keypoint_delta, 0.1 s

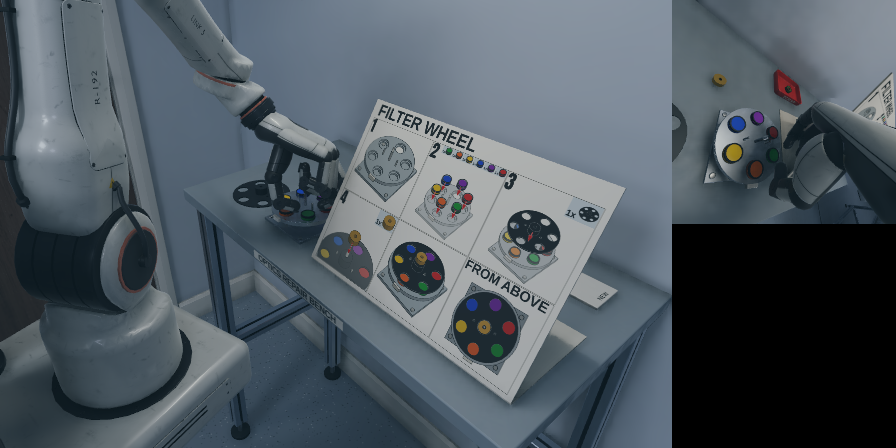R -48 492 837, 4 96 -27, 99 0 16, 16, tips 24 40 155, 25 92 157, 9 62 95, -14 58 83, -32 58 74. Base. Camera 1408, 0 53 85, 100 0 0

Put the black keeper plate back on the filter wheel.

R498466502499501501507501508t500500500i500502500m500500508r500500505l501498506 B500500500
